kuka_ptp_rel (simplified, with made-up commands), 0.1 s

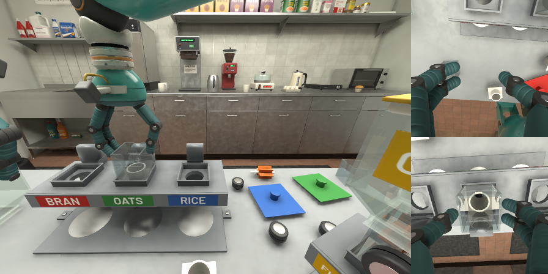R joints 102 0 -78 44 94 -86 -27, 475 155 203, -1 1 -100, -1 100 1, 60, tips 0 -39 145, 12 39 147, -12 39 147. L joints 79 86 -70 127 -85 82 -29, 351 283 234, 1 1 -100, 3 -100 -1, 53, tips 0 36 146, 12 -35 146, -12 -35 147. Torso joints 487. Base. Head 0 23. Camera 201 0 341, 92 0 -39, 0 -100 0

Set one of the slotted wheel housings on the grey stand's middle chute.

R: PTP_REL {A1 1.29, A2 1.07, A3 -0.18, A4 0.98, A5 1.25, A6 -0.55, A7 0.28}
R: GRIP(62.2)
R: SET_thumb({thumb_x 0.0, thumb_y 3.9, thumb_z 0.0})
R: SET_index({index_x 0.0, index_y -3.3, index_z 0.0})
R: SET_middle({middle_x 0.0, middle_y -2.9, middle_z 0.0})
L: PTP_REL {A1 0.21, A2 -2.22, A3 -0.22, A4 0.67, A5 -1.08, A6 0.12, A7 2.85}
L: GRIP(53.3)
